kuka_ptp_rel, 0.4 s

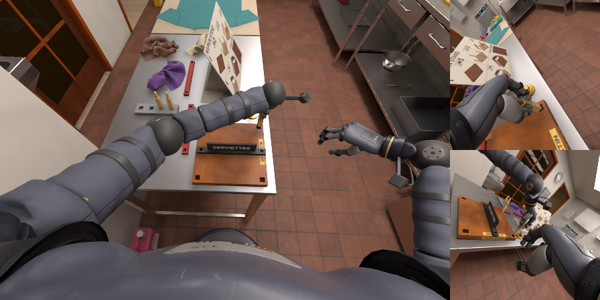R joints -7 36 18 110 88 -72 -55, 449 -298 173, 25 33 -91, 55 73 42, 34, tips 15 22 125, 24 71 126, 6 72 125, -10 40 66, -21 39 60. L joints 58 -6 -71 62 18 -77 68, 616 -102 119, -1 0 -100, -100 -5 1, 10, tips 15 -33 124, 24 -56 124, 7 -59 125, -10 -43 56, -22 -42 51. Torso joints 800. Base. Head 5 60. Camera 117 6 675, 50 4 -87, 9 -100 0

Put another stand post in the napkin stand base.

R: PTP_REL {A1 0.02, A2 -0.01, A3 -0.05, A4 0.00, A5 -0.05, A6 0.02, A7 0.01}
L: PTP_REL {A1 0.21, A2 0.18, A3 -0.82, A4 -0.29, A5 0.51, A6 0.58, A7 0.49}
L: GRIP(0.0)
L: SET_index({index_x 0.4, index_y -1.1, index_z 0.3})
